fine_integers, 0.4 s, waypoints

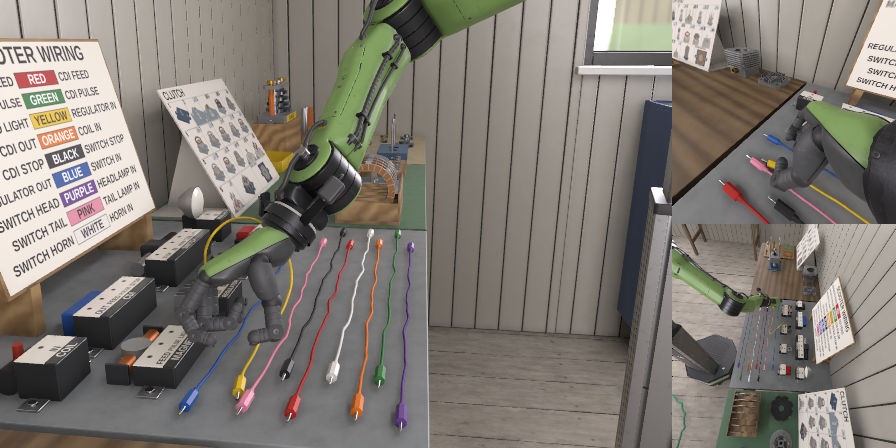R 378 -549 44, 43 21 -88, 49 -87 3, 18, tips 17 24 106, 17 71 108, 6 43 74, -10 40 66. Base. Camera 893 -217 358, -89 -37 -28, -38 92 0
37758,-54902,4367,-28551,-7659,-7409,1775,1723,2431,10616,1713,7070,10760,644,4342,7443,-997,4014,6588,0,0,0

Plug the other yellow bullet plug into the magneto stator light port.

37379,-54705,3768,-28119,-7711,-7653,1372,1658,2650,10690,1708,6540,10763,644,4346,7463,-997,4014,6688,9,0,3
